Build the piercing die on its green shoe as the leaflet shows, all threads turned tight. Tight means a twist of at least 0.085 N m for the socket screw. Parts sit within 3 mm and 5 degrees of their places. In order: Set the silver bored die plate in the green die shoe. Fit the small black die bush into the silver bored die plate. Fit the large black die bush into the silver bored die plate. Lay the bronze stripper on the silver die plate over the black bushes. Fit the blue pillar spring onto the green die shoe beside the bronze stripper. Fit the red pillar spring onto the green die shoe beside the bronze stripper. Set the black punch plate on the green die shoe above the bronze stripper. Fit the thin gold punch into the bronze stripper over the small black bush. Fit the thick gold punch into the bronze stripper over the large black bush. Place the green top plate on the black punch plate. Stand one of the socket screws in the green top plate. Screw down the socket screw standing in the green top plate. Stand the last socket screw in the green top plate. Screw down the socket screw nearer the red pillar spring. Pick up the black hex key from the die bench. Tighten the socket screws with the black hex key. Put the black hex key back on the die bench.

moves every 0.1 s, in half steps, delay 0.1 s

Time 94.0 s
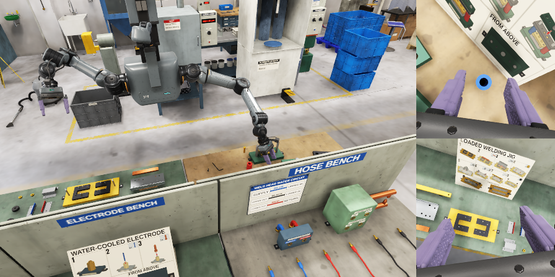C539 R309666502516581443423474441094e282632613 L600785528540584464433500426056e554693619

L502544496493512493500
L502522498
hold
hold
hold
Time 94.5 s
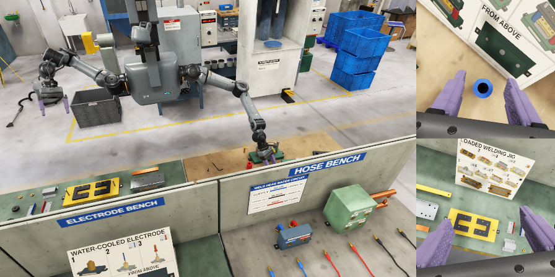C539 R309666502516581443423474441094e282632613 L601791528540582459429500430056e553696619

hold
L500514502
L500526502
L498536502
L500536500
L500530500
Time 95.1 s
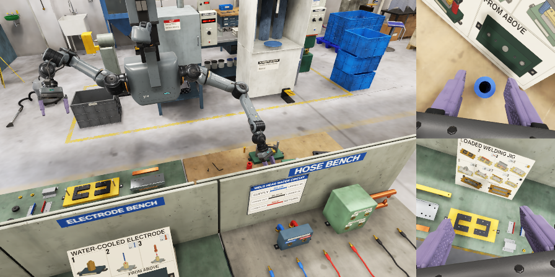C539 R309666502516581443423474441094e282632613 L601797528540582459429500430056e551700617

L500520500
L500510500
hold
hold
L500500500500500500460
L500500500500500500460
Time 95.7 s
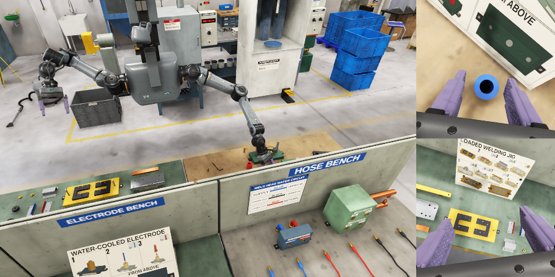C539 R309666502516581443423474441094e282632613 L601800528540582459429500430056e550702616

L500500500500500500460
L500500500500500500460
L500500500500500500461
hold
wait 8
L502486500
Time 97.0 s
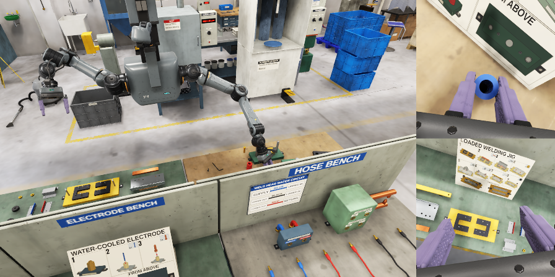C539 R309666502516581443423474441094e282632613 L601800528540582459429500430030e550702616

L502466500500496500500
L504440502500488500500
L505422507500480500500
L510408513500474500500
L513402522500472500500
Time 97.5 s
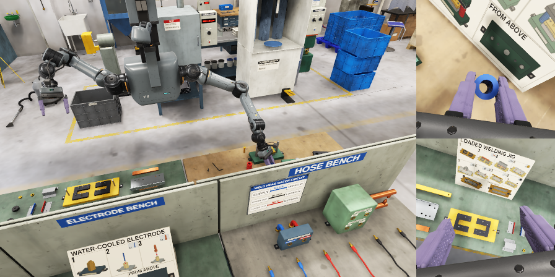C539 R309666502516581443423474441094e282632613 L601787529544582464437500422030e554693621

L518404536500472500500
L524414551500470500500
L530428568500470500500
L534444581500470500500
L539466592502470500500
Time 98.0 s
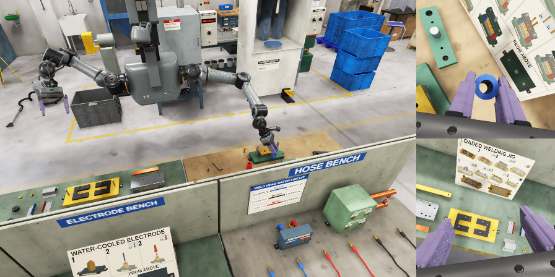C539 R309666502516581443423474441094e282632613 L607764543553582477460500408030e557680630

L542486596502470500500
L542498598500470500500
L540502598500472500500
L537506593500474500500
L532512581500476500500
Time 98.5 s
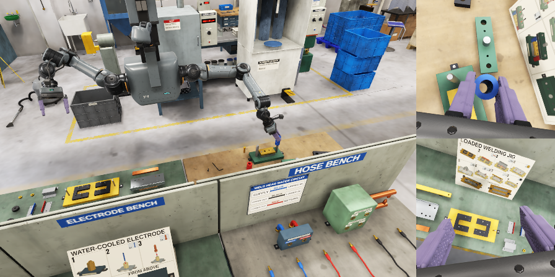C539 R309666502516581443423474441094e282632613 L618761569557582492487500401030e556670639

L523518557500480500500
L514520534500486500500
L506514515
hold
hold
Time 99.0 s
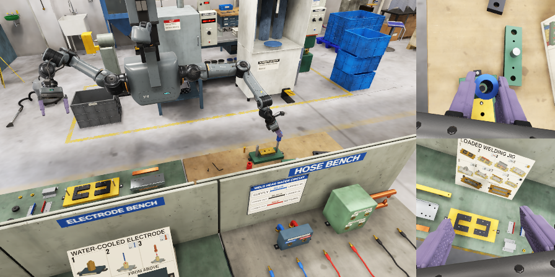C539 R309666502516581443423474441094e282632613 L622766581557582500500500400030e556669639

hold
hold
L498508498
L498516498
L498520498
L500520500
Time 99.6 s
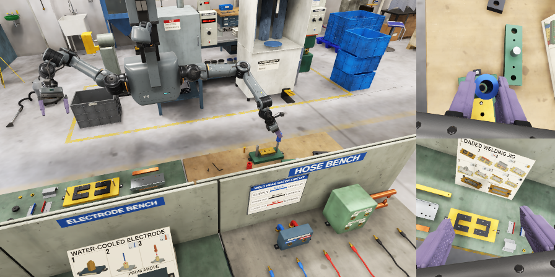C539 R309666502516581443423474441094e282632613 L622768580557582500500500400030e556671639

L502530500
L500542500
L498548500
L500548500
L500550500
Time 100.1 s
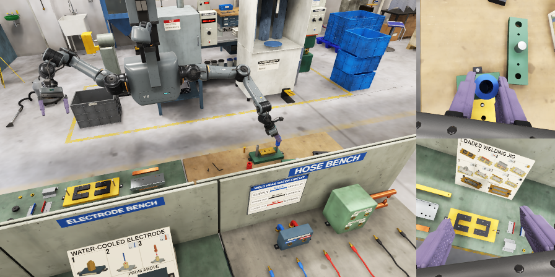C539 R309666502516581443423474441094e282632613 L622779580557582500500500400030e556678636

L500550500
L500548500
L500546500
L500536500
L500522500
